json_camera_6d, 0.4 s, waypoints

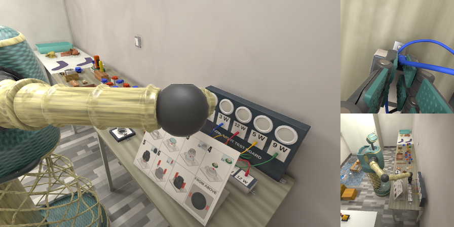R 124 121 970, -5 84 54, 77 -31 56, 11. Base. Camera 685, 4 -85 -53
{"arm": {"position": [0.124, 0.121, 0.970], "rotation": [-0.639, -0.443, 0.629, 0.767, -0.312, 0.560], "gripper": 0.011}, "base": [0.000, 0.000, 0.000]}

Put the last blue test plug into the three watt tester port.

{"arm": {"position": [0.132, 0.107, 0.952], "rotation": [-0.638, -0.432, 0.637, 0.768, -0.311, 0.559], "gripper": 0.000}, "base": [0.000, 0.000, 0.001]}
